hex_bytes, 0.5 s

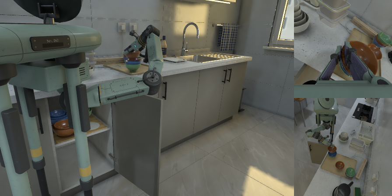R -130 167 1357, -66 53 53, 43 -32 85, 8. Base. Camera 1150, 1 34 94, 100 -2 0

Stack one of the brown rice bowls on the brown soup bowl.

7BF35658FAA487C6A6FFF800800800
